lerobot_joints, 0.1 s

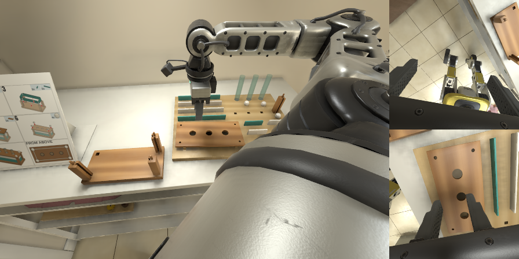R joints 100 86 -100 127 -89 89 -4, 323 -345 1010, 0 1 -100, 71 -71 0, 38. L joints 144 40 -112 101 132 -98 56, 365 171 1254, 0 0 -100, 0 -100 0, 110. Torso joints 463. Base. Head -49 48. Camera 91 -60 1334, 44 -51 -74, -76 -65 0
{"right_j1.pos": 100.4, "right_j2.pos": 86.1, "right_j3.pos": -100.2, "right_j4.pos": 126.6, "right_j5.pos": -89.2, "right_j6.pos": 89.3, "right_j7.pos": -4.4, "right_grip.pos": 35, "left_j1.pos": 144.5, "left_j2.pos": 39.8, "left_j3.pos": -111.7, "left_j4.pos": 101.0, "left_j5.pos": 132.3, "left_j6.pos": -98.2, "left_j7.pos": 56.3, "left_grip.pos": 100, "t1.pos": 462.7, "forward.pos": 0.0, "left.pos": 0.0, "turn_left.pos": 0.0, "pan.pos": -49.2, "tilt.pos": 48.1}

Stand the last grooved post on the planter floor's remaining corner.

{"right_j1.pos": 99.4, "right_j2.pos": 97.4, "right_j3.pos": -98.6, "right_j4.pos": 125.3, "right_j5.pos": -90.5, "right_j6.pos": 91.3, "right_j7.pos": -16.8, "right_grip.pos": 35, "left_j1.pos": 144.5, "left_j2.pos": 39.8, "left_j3.pos": -111.8, "left_j4.pos": 101.0, "left_j5.pos": 132.3, "left_j6.pos": -98.2, "left_j7.pos": 56.3, "left_grip.pos": 100, "t1.pos": 462.7, "forward.pos": 0.0, "left.pos": 0.0, "turn_left.pos": 0.0, "pan.pos": -49.2, "tilt.pos": 48.1}
